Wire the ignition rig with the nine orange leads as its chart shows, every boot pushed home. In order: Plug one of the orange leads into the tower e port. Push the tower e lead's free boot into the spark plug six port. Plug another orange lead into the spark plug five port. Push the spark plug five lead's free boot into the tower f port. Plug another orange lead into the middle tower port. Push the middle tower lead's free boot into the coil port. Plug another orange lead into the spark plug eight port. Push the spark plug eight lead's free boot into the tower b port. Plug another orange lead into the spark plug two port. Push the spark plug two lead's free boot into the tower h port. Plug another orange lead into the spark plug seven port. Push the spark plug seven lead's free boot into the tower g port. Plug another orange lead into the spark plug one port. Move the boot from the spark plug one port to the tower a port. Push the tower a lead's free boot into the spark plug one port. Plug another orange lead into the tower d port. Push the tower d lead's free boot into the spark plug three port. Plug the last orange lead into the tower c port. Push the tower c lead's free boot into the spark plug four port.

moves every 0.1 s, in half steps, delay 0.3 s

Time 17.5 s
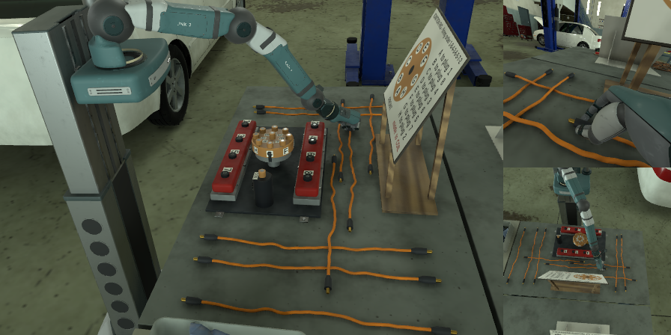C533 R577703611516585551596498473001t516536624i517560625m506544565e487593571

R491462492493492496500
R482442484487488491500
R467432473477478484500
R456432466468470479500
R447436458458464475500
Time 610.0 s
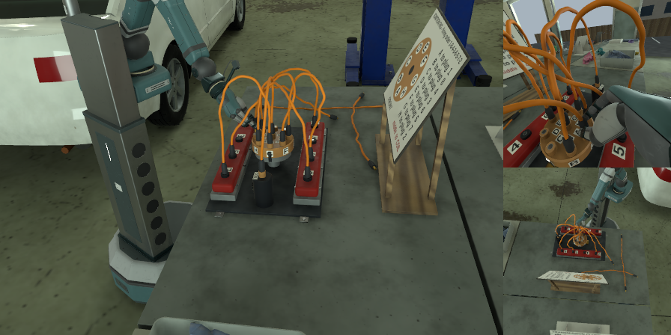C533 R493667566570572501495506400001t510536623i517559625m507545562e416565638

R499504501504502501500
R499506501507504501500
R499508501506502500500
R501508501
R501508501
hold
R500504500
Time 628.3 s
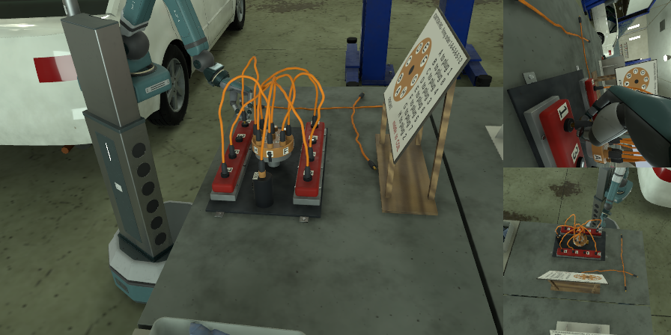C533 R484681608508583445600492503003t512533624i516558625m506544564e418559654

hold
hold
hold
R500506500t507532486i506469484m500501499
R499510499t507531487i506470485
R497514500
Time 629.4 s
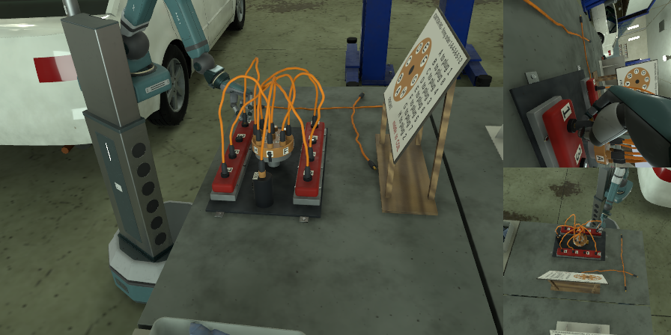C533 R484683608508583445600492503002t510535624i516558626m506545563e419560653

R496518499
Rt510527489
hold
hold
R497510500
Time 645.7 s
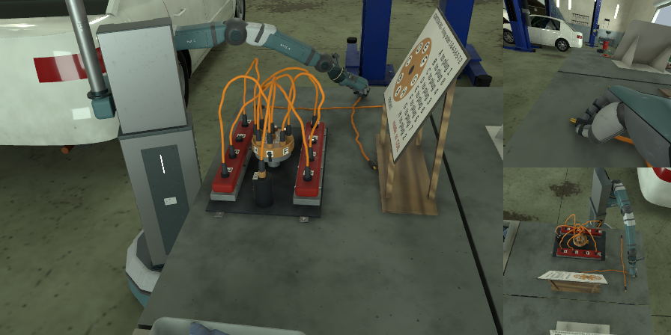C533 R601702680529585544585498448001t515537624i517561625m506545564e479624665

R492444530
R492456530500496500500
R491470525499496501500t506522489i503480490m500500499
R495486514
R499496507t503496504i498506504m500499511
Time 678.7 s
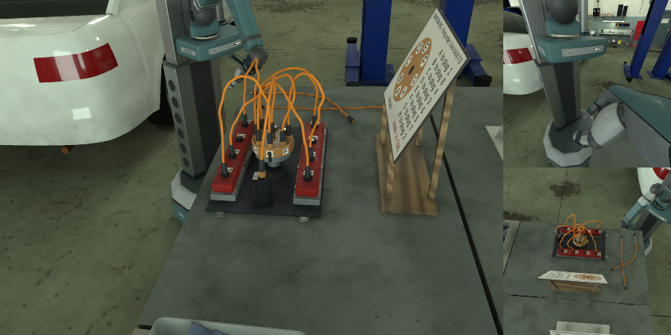C533 R473687694439578508520506598016t515525624i515569626m507544574e471580712

R554514562500472503500
R538512550500478503500
R521516530
R506520511500496500500
R499516499
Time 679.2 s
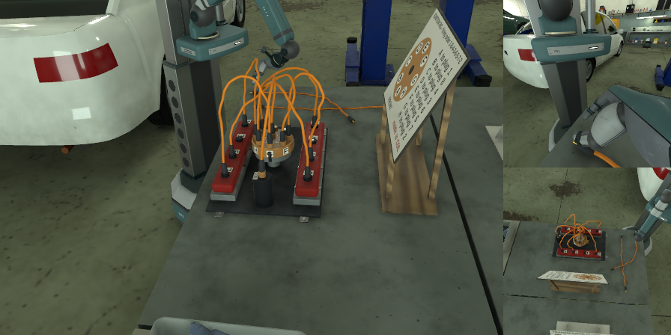C533 R494692714435575488489507599016t515525624i515569626m507544574e493582727

hold
R499500499
hold
hold
hold
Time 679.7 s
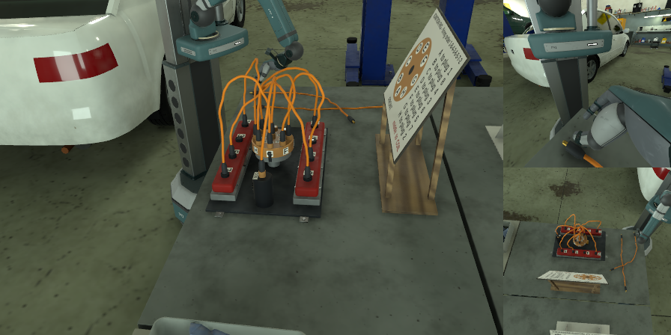C533 R495695715435575486487507599016t515525624i515569626m507544574e495584727

hold
R501502490501502499500
R500504479501504499500
R498508466501508499500
R497514462501508499500
R498524469501506499500
R499532483500504500500
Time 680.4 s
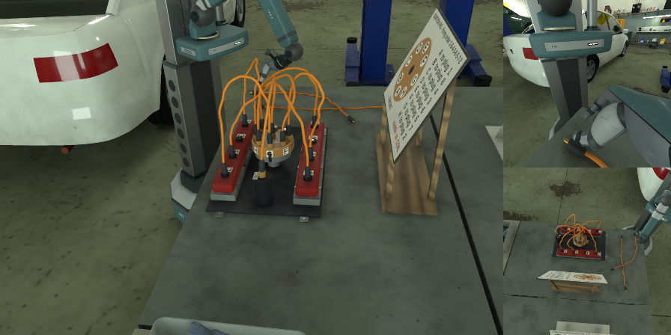C533 R495695712435575488489507599016t515525624i515569626m507544574e494586724

R501528493
R501520499
R501510501
hold
R500500500
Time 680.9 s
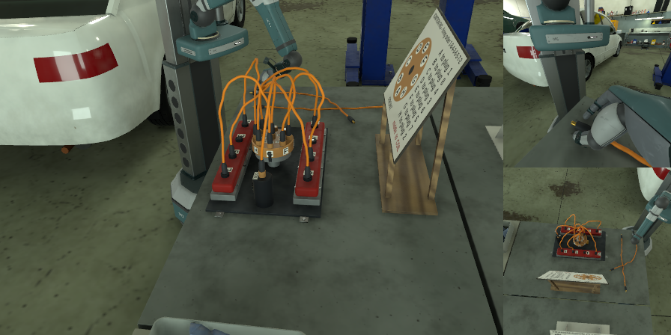C533 R495701707435576492494506600016t515525624i515569626m507544574e494591720

hold
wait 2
Rt500504500i500494500
hold
Rt500504500i501494500
Rt500504500i501494500
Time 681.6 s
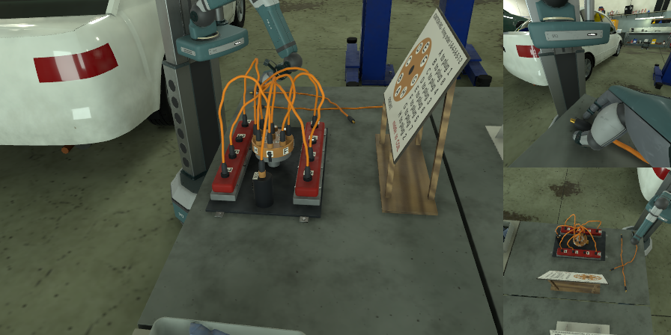C533 R495702707435576491494506600016t515525624i515569626m507544574e494592720

Rt500504500i501494500
Ri501494500
Rt500504500i500500499
Rt500501500i500497499
Rm500500499
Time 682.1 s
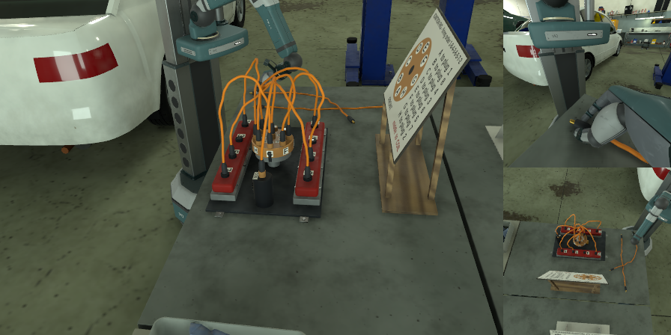C533 R495702707435576491494506600006t515531624i516560626m507544574e494592720

Rm500500498
R500502500
R500504500t500502499
R500506500
R500508500
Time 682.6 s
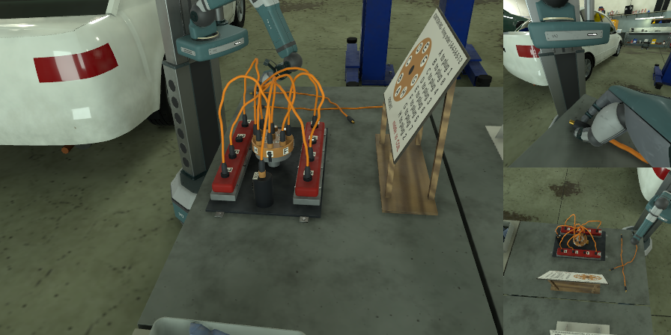C533 R495702707435576491494506600006t515530625i516559626m507544573e494592720

hold
hold
Rt500510497i501491497m500500499
R500508500t501521493i503481492m500500497
Rt503531487i506471485
R500508500t502532486i506470484m500500497
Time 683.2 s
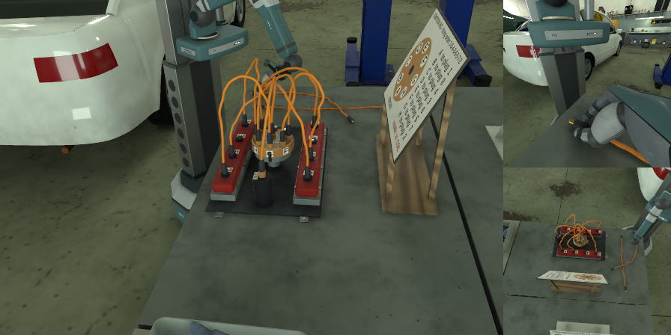C533 R495703707435576491494506600006t516530624i516558626m507544572e495593719

Rt502532486m500500497
R500508500i506471485m500500497
Rm500500497
Rt502531486m500500497
hold
Rm500500497
hold
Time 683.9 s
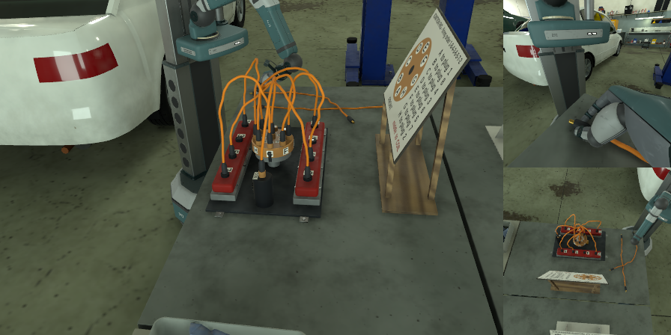C533 R495703707435576491494506600003t517532624i516557625m507544566e495593719

R500496500
R499482499499500499500
R500460497496502496500
R500440494490504493500
R502422489481510491500
R502414483475514489500
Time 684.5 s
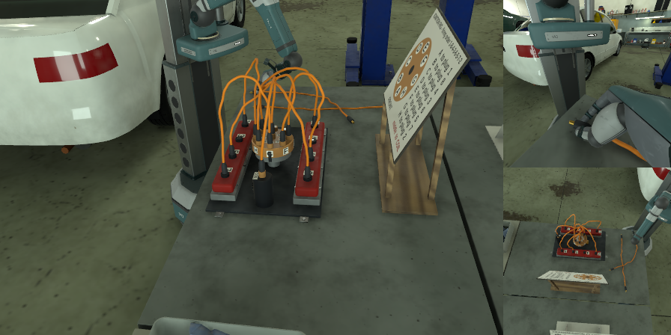C533 R495699706436576491494508600003t514533623i516557625m507544563e493589721

R502410477469518483500
R501412474465520482500
R503418470465522482500
R504426469466522481500
R503432467466524481500
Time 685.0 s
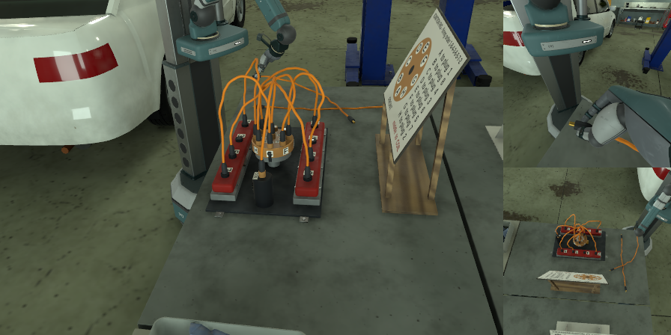C533 R495680702443580481507528596002t513533623i516557625m507544563e483573728

R503436467466524481500t509531487m500501500
R504440466468524479500
R505444461466524478500
R503448457468526476500
R503452455469526478500
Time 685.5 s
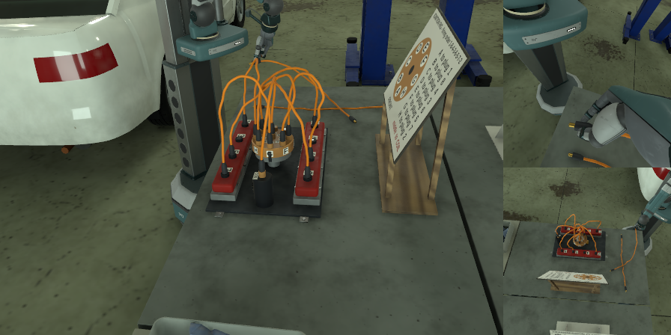C533 R496662693452581467533552579002t511533623i516557625m507545563e468558741

R506454452470526476500
R507458447470526476500t510531486
R508462443469526475500
R508468440470526473500
R511472434470526473500
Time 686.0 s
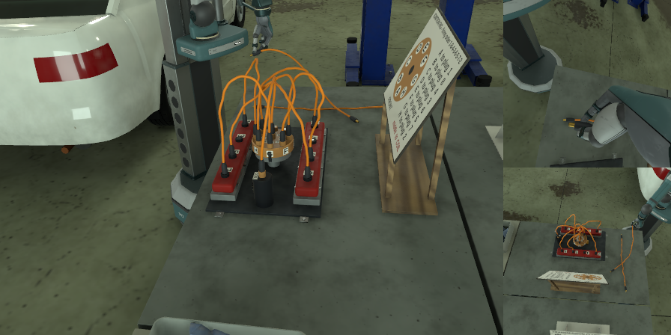C533 R498648679460579454563561549003t512533623i516557625m507545563e455551751

R513476426470524473500
R517482418470524473500
R518490414472524472500
R519496410472522472500
R522502407473520473500
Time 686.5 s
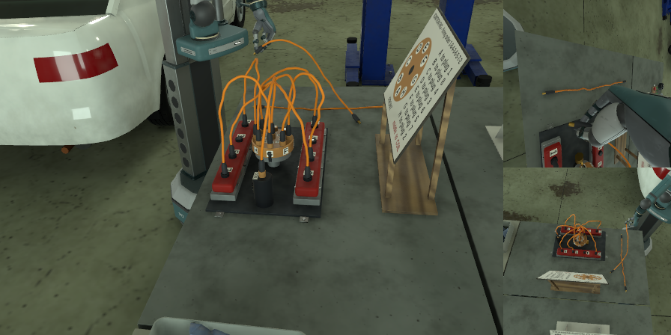C533 R501641663465575443582553520003t513533624i516557625m507545563e453550753

R522508407476518476500t510531485i506472485
R522514407478516477500
R523520408479514478500
R522524410481512480500
R522528410482512481500
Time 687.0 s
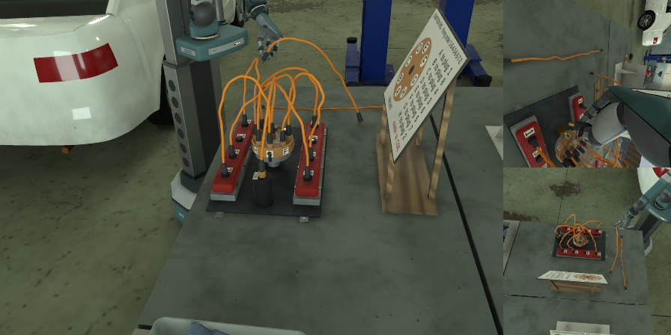C533 R507641637470568433594532490003t515533624i516557625m507545563e457555741

R521532411483510482500
R519536410484508485500
R518538411487508488500t503530486
R518540411488508489500
R517542413490506491500
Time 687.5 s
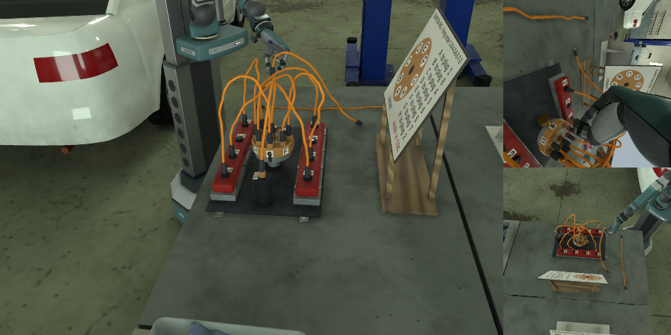C533 R512646615473563427596515478003t519533623i516557625m507545563e462562728

R514544413491506492500
R511544413493506493500
R511544413494504495500
R511542416496504496500
R509538427
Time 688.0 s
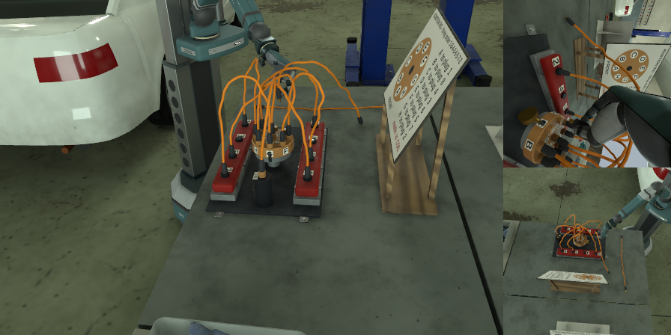C533 R515657590473559424595504470003t519533623i516557625m507545563e469583708

R507534442499502499500
R506530460t502530486i506471485
R504524477
R504514490
hold
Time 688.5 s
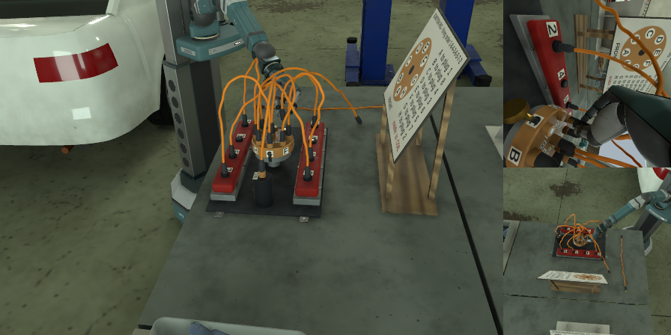C533 R517665573472558424594502466003t519533623i516557625m507545563e471601698

hold
hold
R501500501500500500500t501530487
hold
hold
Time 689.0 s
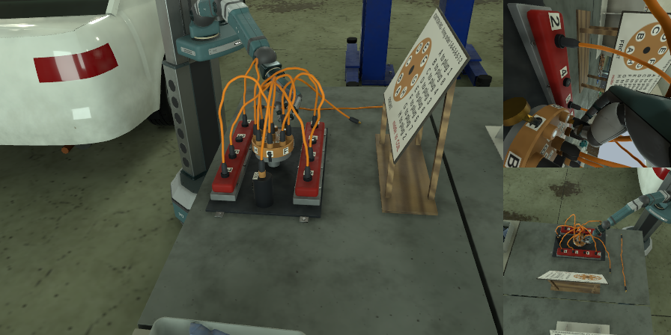C533 R517668571472558424594502466003t518533623i516557625m507545563e472608696

hold
hold
hold
hold
hold
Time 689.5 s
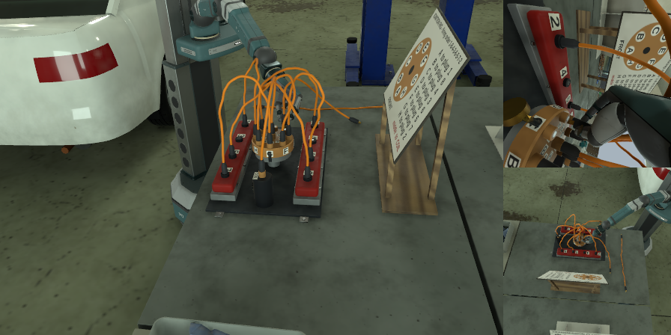C533 R517668571472558423594502466003t516533624i516557625m507545563e472608696

hold
hold
hold
hold
hold
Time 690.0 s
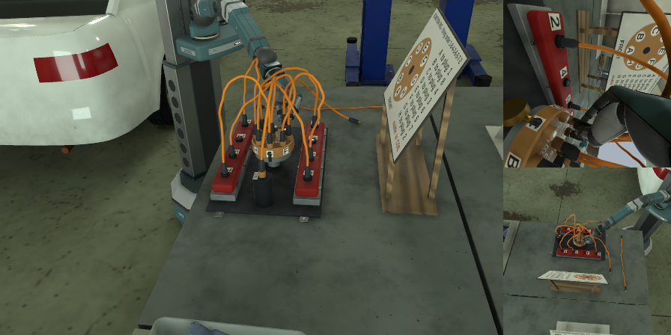C533 R517668571472558423594502466003t516533624i516557625m507545563e472608696

hold
hold
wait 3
R501498501500502497500
R503498503501504493500
R504500501
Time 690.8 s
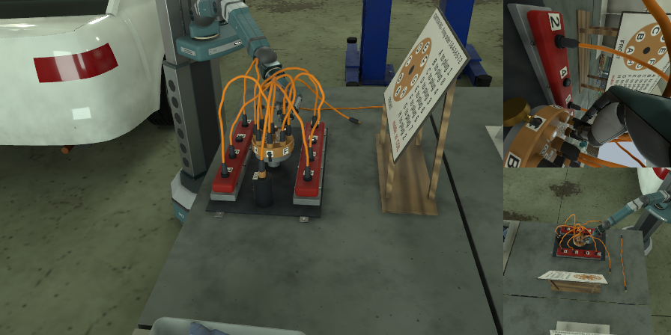C533 R517668571472558423594502466003t516533624i516557625m507545563e472608696

R503502500
R500506500
R500506500
R499506501
R501504501
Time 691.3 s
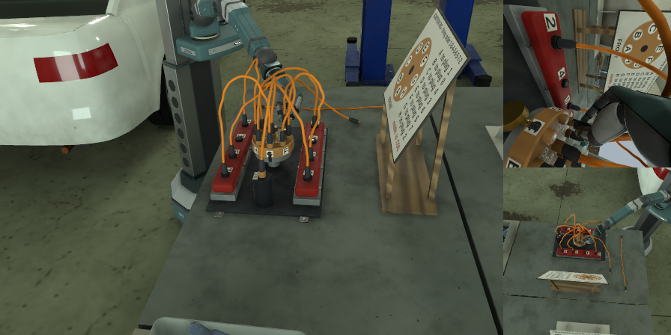C533 R518668571472559424594499465003t516533624i516557625m507545563e472608696

R501504501
R500506500500500500500
R500508500
R500508500
hold
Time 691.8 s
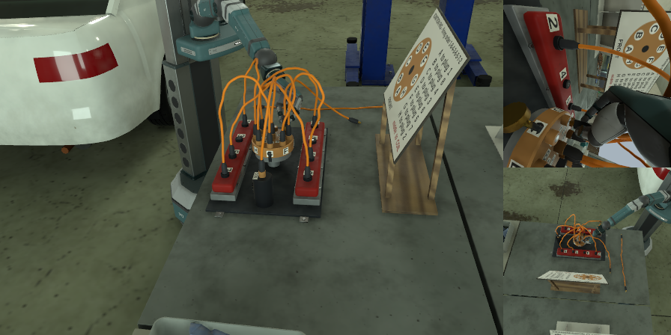C533 R518669571472559424594499465003t515533624i516557625m507545563e472608696

hold
hold
R499504499
R499500499
R499496499
R500492500
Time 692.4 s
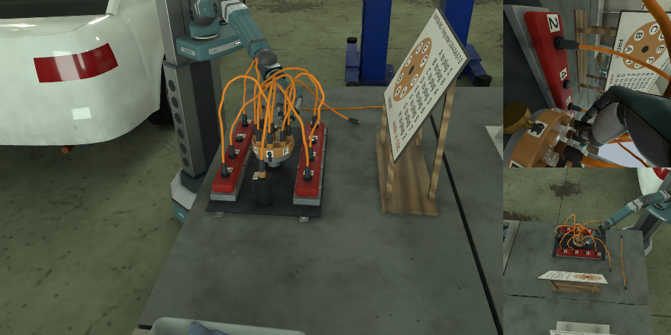C533 R518669571473559424594499465003t514533624i516557625m507545563e472608696

R500488500
R501488501
R500492500
hold
Rt505531486
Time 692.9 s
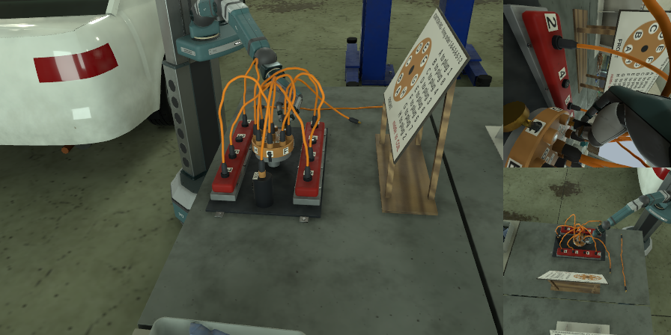C533 R518668571472559424594499465003t515533624i516557625m507545563e472608696

hold
hold
hold
hold
hold
